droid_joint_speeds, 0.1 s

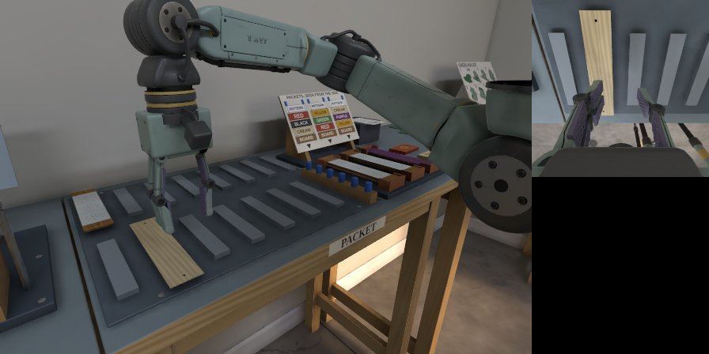R joints 15 109 -77 110 -67 95 -82, 540 302 57, -1 -1 -100, 1 -100 1, 53. Torso joints 586. Base. Camera 151 440 260, 75 -55 -36, -59 -80 -1

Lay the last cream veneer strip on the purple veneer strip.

[-0.22, -0.05, -0.15, -0.12, -0.11, -0.08, 0.04, 0.56, 0.000, 0.000, 0.000, 0.00]
